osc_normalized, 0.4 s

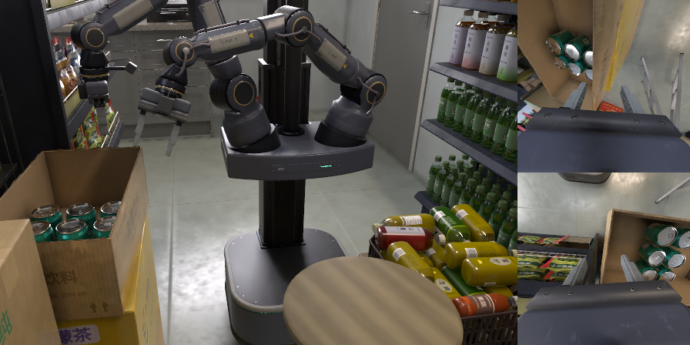R 198 -555 437, 0 0 -100, 99 17 0, 64. L 357 -423 432, 37 -35 -86, 2 93 -36, 64. Camera 1324 -333 793, -90 15 -41, 16 99 0

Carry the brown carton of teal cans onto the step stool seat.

[0.015, -0.192, -0.120, 0.001, 0.014, -0.289, -0.16, -0.074, -0.307, -0.068, -0.089, -0.079, 0.001, -0.17]
